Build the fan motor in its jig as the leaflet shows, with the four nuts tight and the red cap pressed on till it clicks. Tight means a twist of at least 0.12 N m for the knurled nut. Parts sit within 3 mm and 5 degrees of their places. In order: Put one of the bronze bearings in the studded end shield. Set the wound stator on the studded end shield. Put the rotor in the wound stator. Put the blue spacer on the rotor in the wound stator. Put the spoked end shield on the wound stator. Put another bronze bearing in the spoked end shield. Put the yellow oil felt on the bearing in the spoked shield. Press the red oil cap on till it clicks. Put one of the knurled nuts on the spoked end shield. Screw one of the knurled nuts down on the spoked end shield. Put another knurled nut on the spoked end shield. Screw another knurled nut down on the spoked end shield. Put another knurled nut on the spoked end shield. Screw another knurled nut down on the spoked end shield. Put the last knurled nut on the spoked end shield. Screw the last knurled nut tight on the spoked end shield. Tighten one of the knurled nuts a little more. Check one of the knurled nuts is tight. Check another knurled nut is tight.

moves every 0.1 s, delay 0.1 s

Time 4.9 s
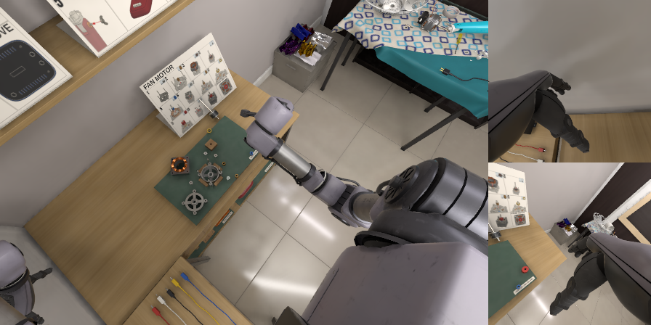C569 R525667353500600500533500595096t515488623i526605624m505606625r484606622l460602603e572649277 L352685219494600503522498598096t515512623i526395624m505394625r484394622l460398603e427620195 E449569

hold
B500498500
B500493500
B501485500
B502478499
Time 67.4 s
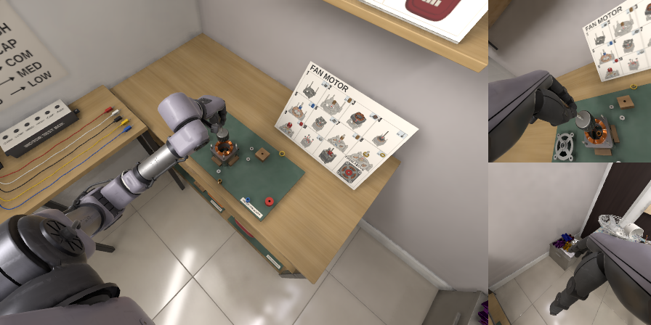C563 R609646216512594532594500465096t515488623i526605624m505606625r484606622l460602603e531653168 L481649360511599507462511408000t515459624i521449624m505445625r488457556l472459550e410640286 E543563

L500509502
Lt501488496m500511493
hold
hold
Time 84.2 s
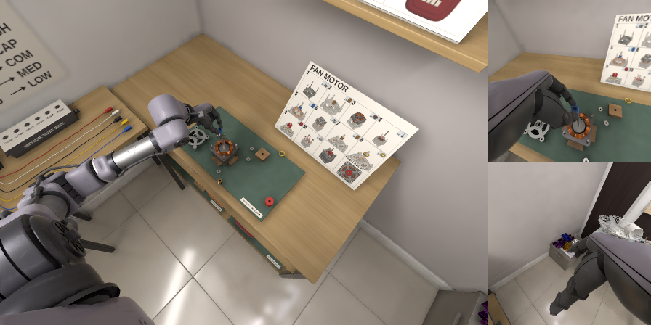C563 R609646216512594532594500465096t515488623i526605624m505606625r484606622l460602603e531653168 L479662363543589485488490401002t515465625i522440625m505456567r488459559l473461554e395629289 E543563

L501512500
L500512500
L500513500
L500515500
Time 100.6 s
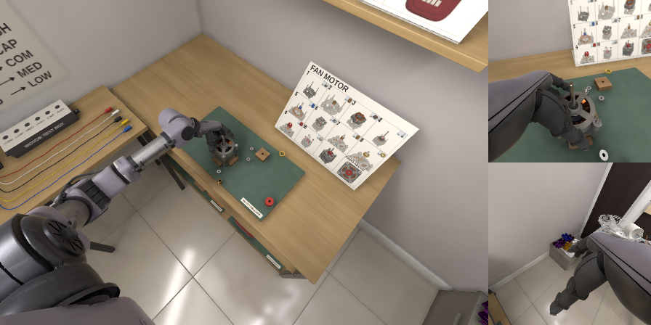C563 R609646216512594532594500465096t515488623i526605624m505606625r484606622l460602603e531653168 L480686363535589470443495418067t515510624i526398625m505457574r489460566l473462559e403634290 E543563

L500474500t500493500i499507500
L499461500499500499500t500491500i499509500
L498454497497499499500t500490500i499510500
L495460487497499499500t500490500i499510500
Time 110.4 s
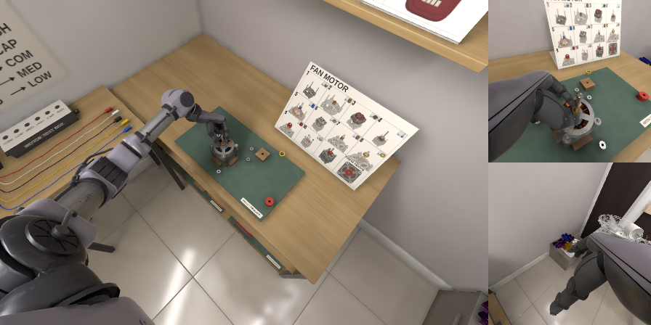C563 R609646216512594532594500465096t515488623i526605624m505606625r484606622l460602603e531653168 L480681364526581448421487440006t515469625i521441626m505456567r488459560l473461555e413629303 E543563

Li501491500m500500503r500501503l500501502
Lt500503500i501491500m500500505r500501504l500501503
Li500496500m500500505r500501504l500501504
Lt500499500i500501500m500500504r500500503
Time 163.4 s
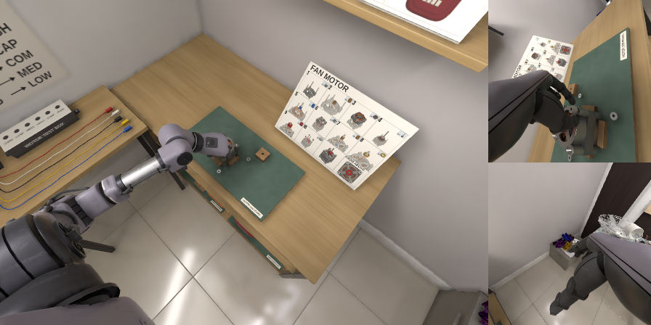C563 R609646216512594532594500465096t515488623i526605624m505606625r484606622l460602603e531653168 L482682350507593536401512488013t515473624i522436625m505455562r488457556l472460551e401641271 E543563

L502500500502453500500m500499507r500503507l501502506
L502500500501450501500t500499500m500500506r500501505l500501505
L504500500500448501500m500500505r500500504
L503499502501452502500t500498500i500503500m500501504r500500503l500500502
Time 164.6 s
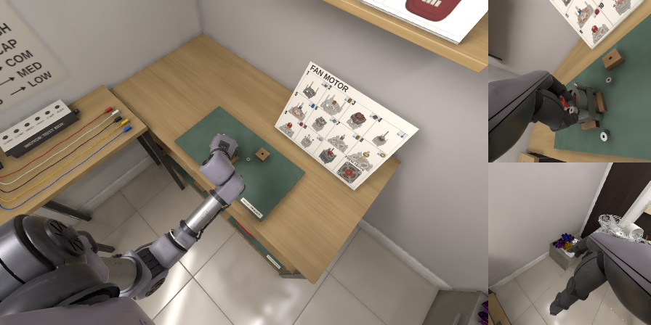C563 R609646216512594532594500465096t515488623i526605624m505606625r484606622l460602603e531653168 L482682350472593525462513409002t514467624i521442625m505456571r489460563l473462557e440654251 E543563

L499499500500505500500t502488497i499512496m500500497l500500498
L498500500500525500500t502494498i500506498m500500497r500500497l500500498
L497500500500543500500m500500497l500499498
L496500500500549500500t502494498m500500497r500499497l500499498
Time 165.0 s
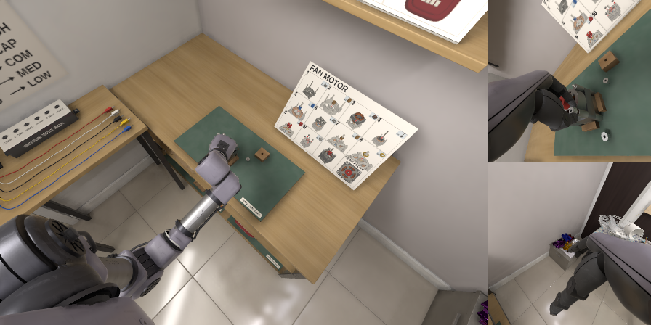C563 R609646216512594532594500465096t515488623i526605624m505606625r484606622l460602603e531653168 L482682350476593529447513416002t514467624i521443625m505456568r489460560l473462555e433653251 E543563

L497500500500550500500t501492498i499507498m500500497l500499498
L497499501500547499500t500490497i499510496m500499498
L497500501499544499500t501486496i499513495m500499498r500499499l500499499
L497500502499544500500t501485495i499514494l500499499
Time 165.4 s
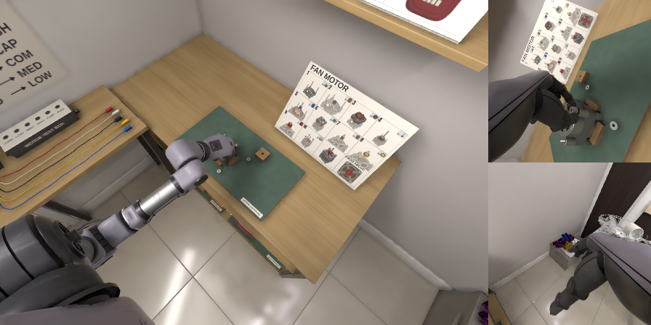C563 R609646215511594532594500465096t515488623i526605624m505606625r484606622l460602603e532653168 L482682350504592538403512480003t515467624i521443625m505456564r488459557l473461552e399639272 E543563

L498500503499543500500r500499499
L498500504499543499500r500499499l500499499
L498500504499547499500
L499499504499549500500i499515494
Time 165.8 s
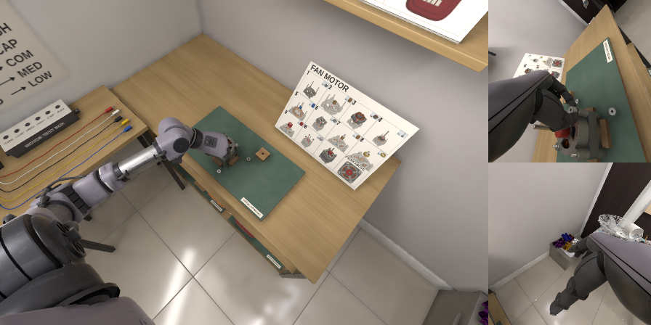C563 R609646215512594532594500465096t515488623i526605624m505606625r484606622l460602603e531653168 L481682350525593528410512543002t514466623i521442625m505455563r488458556l472460551e397629292 E543563

L501498503499534499500t503485495i499516493
L502498502499514499500i499517493
hold
hold
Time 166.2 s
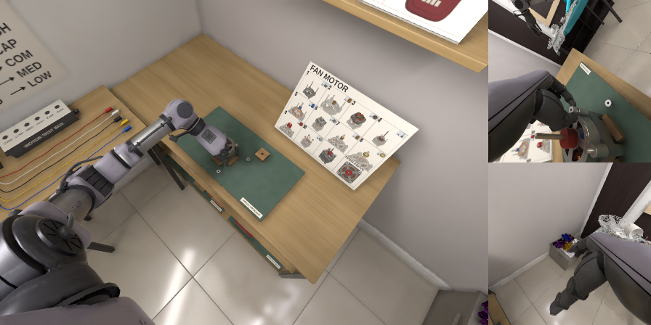C563 R609646216512594532594500465096t515488623i526605624m505606625r484606622l460602603e531653168 L482682350535592515434513574002t515466623i521442625m505455563r488457556l472460551e405630297 E543563

Lt502489497i499513495
L501499501500501500500t501496499i500505498
Lt500501500i500499500
L500500501500496500500
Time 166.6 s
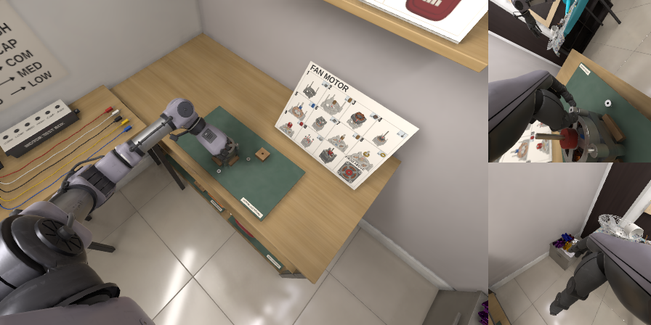C563 R609646216512594532594500465096t515488623i526605624m505606625r484606622l460602603e531653168 L482682350535592515435513575003t515467624i521442625m505455563r488457556l472460551e406630298 E543563

L500501500500476501500
L500501499500457501500t500501500i500500499
L501500497500453500500t500503500i500499499
L502500498501456499500
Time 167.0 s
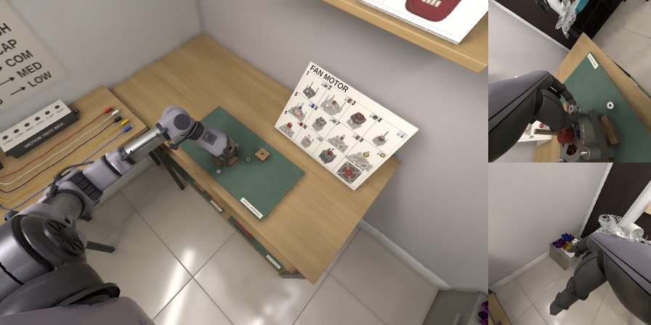C563 R609646216511594532594500465096t515488623i526605624m505606625r484606622l460602603e532653168 L481682350524593527410511541006t515467624i522438625m505455563r488457556l472460551e395629288 E543563

L504499499501456498500t500501500
L503499499501457499500
L502499499501456500500m500500501
L503500500501454500500i500499500m500501504r500501503l500501503
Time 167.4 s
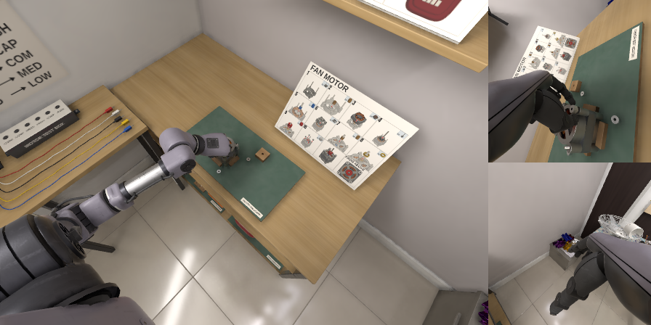C563 R609646216512594532594500465096t515488623i526605624m505606625r484606622l460602603e531653168 L482682350504593536403512478008t515469624i522438625m505455563r488457556l472460551e404644267 E543563

L503500500501451501500t500501500
L502500500501449501500m500501503r500501504l500501503
L503500501501448501500t500501501i500498501m500500508r500502508l501502507
L503500500501464502500t500497501i500502501
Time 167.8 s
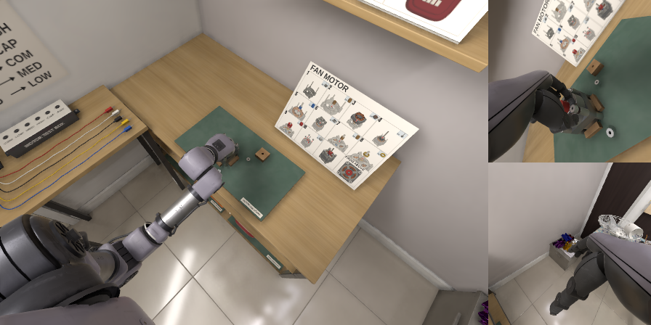C563 R609646216512594532594500465096t515488623i526605624m505606625r484606622l460602603e531653168 L481682350482593531436513425008t515470624i522437625m505457567r488459559l472461554e427652254 E543563

L502499500501486502500l500501504
Lt500498500
L498501500500502501500t501495498i500505498m500500499
L500501499500519500500t501488496i499512496m500500497r500500498l500500498
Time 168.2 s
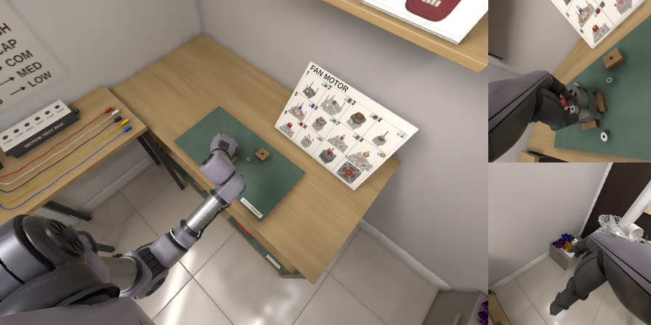C563 R609646216512594532594500465096t515488623i526605624m505606625r484606622l460602603e531653168 L482681350472593525462513408005t515468624i522438626m505456574r489460566l473462559e440654251 E543563

L499500499500540500500t502484495i499516494r500500497
L496500499500549500500t503482494i499515494m500500497r500500497l500500497
L496499500500549499500i499516493m500500497r500500497
L497499500500548499500m500500497r500500497l500500498
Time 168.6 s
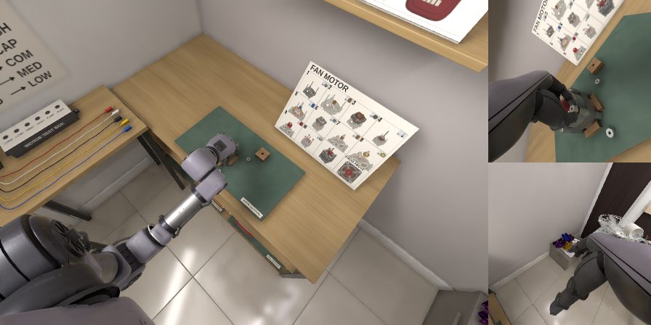C563 R609646216511594532594500465096t515488623i526605624m505606625r484606622l460602603e532653168 L482682350489592536418512444001t514465624i522441625m505456571r489460563l473462557e413648260 E543563

L497500500499545499500m500500497r500500497l500500498
L498500500499544500500m500500497r500500497l500500498
L497500501499543500500
L497500501499543500500m500500497r500499497l500499498
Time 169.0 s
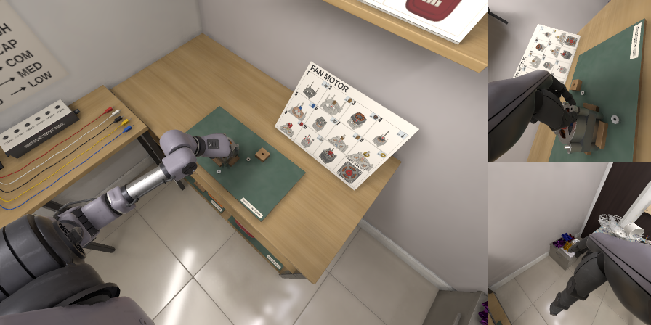C563 R609646216511594532594500465096t515488623i526605624m505606625r484606622l460602603e531653168 L482682350514592536401512508001t514465623i522441625m505456567r489460559l473462554e394633282 E543563

L497500502498545500500
L498500502498550500500
L499499502499540499500m500499498r500499499l500499498
L500499500499519499500
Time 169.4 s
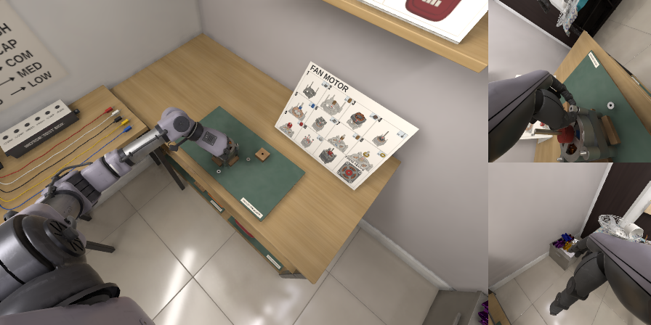C563 R609646216512594532594500465096t515488623i526605624m505606625r484606622l460602603e531653168 L482682350533592519428512568001t514464623i522440625m505456564r488459557l473461553e404630297 E543563

L499499499
Lr500498499l500499499
Li499516494
Lt502493498i499508498r500499500
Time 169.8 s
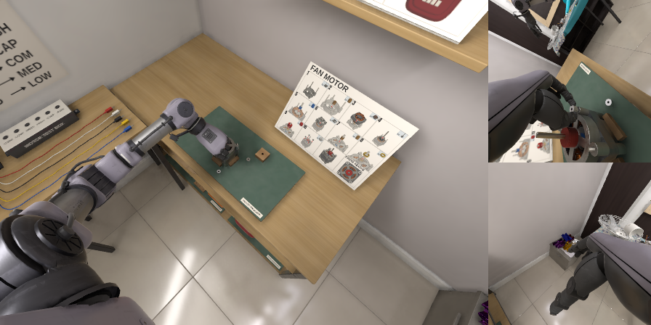C563 R609646216512594532594500465096t515488623i526605624m505606625r484606622l460602603e531653168 L482682350535592515434513574001t514464623i522441625m505455563r488457556l472460551e406630298 E543563

L500500499500501500500t500501500i500499500r500502501l500501501
Lr500502501
hold
L499500499500485501500t501500500i500499500
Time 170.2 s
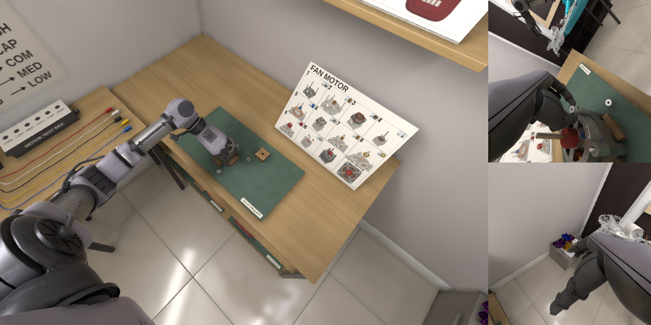C563 R609646216512594532594500465096t515488623i526605624m505606625r484606622l460602603e531653168 L482682350535592515435513575005t513467624i522439625m505455563r488459556l472461551e406630298 E543563

L500501499500463501500t500501500i500498500
L500501497500453500500i500498500
L502500497500454499500
L503499498501456498500t501501500
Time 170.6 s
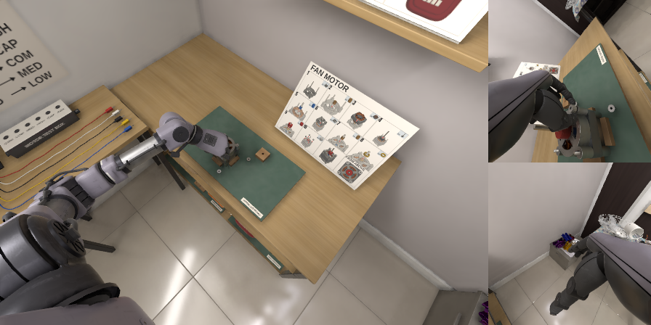C563 R609646216511594532594500465096t515488623i526605624m505606625r484606622l460602603e532653168 L482682350519593531403512523007t513467624i522437625m505455563r488459556l472461552e394631285 E543563

L504498499501457499500
L503498499501456499500t501502500m500501504r500501503l500501502
L503499500502455500500t501502500m500501506r500501505l500501504
L503500500502452501500t501503500m500501507r500501506l500501505
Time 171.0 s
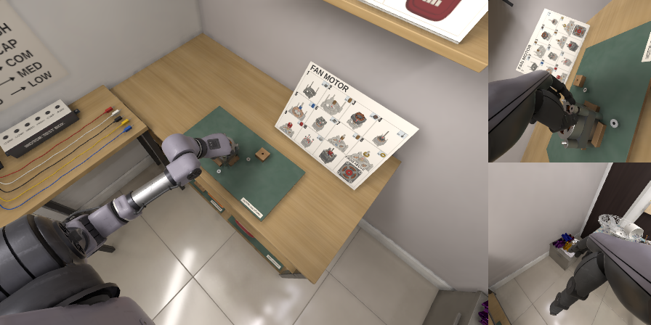C563 R609646216512594532594500465096t515488623i526605624m505606625r484606622l460602603e531653168 L482682350497593536409513461008t514469624i522437625m505456566r489460559l473462554e408646264 E543563

L503500500501449501500i500499500m500500506r500500506l500501505
L503500501501447501500m500500505r500500504
L503499501501456501500t501498501i500502501m500500504r500500503l500500503
L503498500502478501500t501497501i500503501
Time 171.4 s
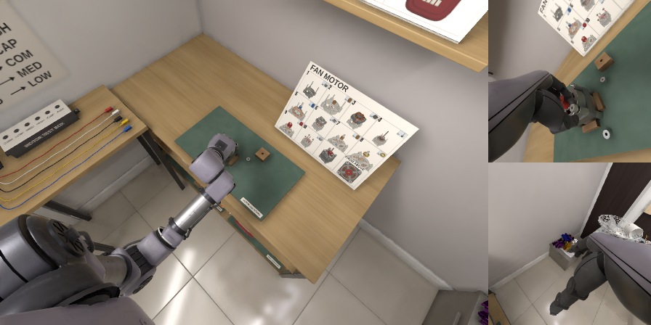C563 R609646216512594532594500465096t515488623i526605624m505606625r484606622l460602603e531653168 L482682350474593525458512410010t515471624i522436625m505457573r489460565l473463559e438654251 E543563

Lt500496500i499504500
L498500500500500501500i500504499
L499500500500511501500t500492498i499509497m500500498r500500499l500500499
L499500500500532500500t501487496i499515495m500500497r500500497l500500497
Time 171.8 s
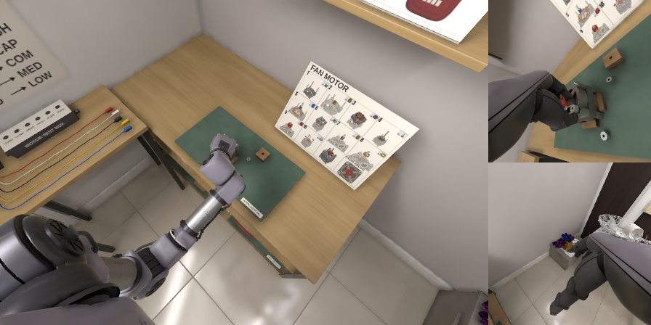C563 R609646216512594532594500465096t515488623i526605624m505606625r484606622l460602603e531653168 L482681350473593526456513411004t515467624i522440625m505457574r489460566l473462560e438654251 E543563

L497501499500547500500t502483495i499516494m500500497
L496500499500550500500t503482494i499516493m500500497r500500497l500500497
L497499499500548499500t503485495i499516493m500500497r500500497l500500498
L497499500499547499500t503488496i499514495m500500497l500500498
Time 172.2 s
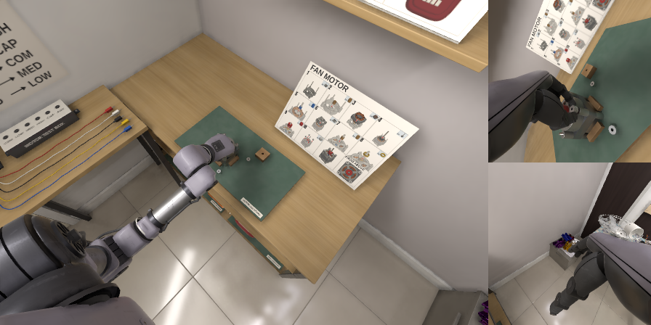C563 R609646216511594532594500465096t515488623i526605624m505606625r484606622l460602603e531653168 L482682350497592538408512462001t514465624i521441625m505456570r489460562l473462556e408646263 E543563

L497500500499543500500t503489496i499512495m500500497r500500497l500500498
L497501500499543500500t503490497i499512496m500500497l500499498
L497501501498543499500t503491497i499511496m500500497r500499497l500499498
L497500502498544500500t503490497i499511496m500500497l500499498
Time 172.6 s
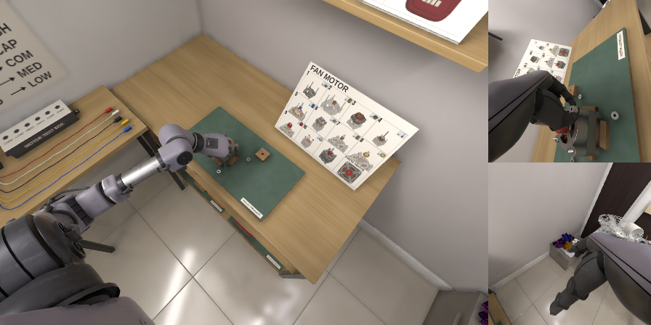C563 R609646216512594532594500465096t515488623i526605624m505606625r484606622l460602603e531653168 L482682350520593532404512525002t514465624i522441625m505456566r489460559l473462553e394631285 E543563

L497500502499548500500t503491497r500499498l500499498
L498499502499546499500t503491497i499513495m500499498r500499499
L499499501498528499500t503490497r500499499l500499499
Lt503489497i499514495m500499499r500499499
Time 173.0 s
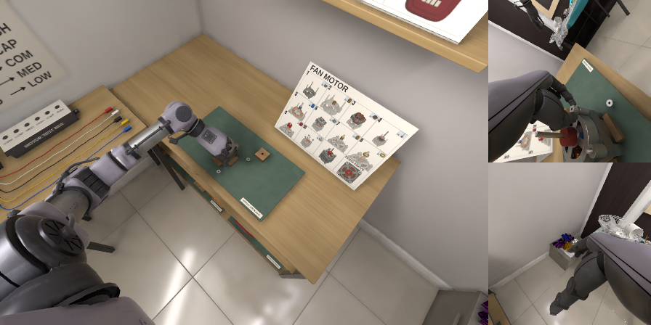C563 R609646216512594532594500465096t515488623i526605624m505606625r484606622l460602603e531653168 L482682350535592516434513574002t515465624i522441625m505456563r488458557l472460551e405630297 E543563

Lt502487496i499515494r500499499
L499500499500500501500
Li499514495
Lt503488496i499513495
